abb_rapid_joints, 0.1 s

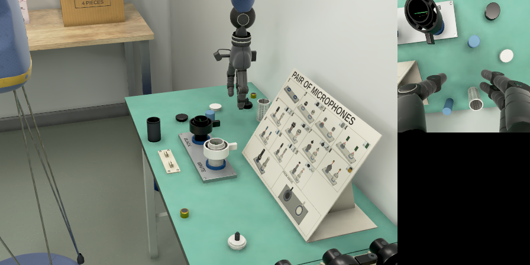R joints 94 27 -112 93 -70 3 82, 792 -114 914, -2 0 -100, 27 96 0, 74, tips 0 -49 177, 15 47 179, -15 48 178. Torso joints 798. Base. Camera 138 -1417 1576, 32 82 -48, 93 -37 0
MoveAbsJ [93.9,26.6,-112.2,93.1,-69.9,3.0,81.7], vmax, fine, tool0;
g_MoveTo 74.5;
Set_thumb [0.0,-49.3,176.8];
Set_index [15.2,47.5,178.7];
Set_middle [-15.2,47.9,178.4];
Set_torso [797.7];
Set_base [0.0,0.0,0.0];

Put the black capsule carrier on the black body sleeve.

MoveAbsJ [93.3,21.0,-112.2,85.8,-69.6,4.8,82.5], vmax, fine, tool0;
g_MoveTo 74.8;
Set_thumb [0.0,-48.8,176.9];
Set_index [15.2,47.2,178.8];
Set_middle [-15.2,47.6,178.4];
Set_torso [792.0];
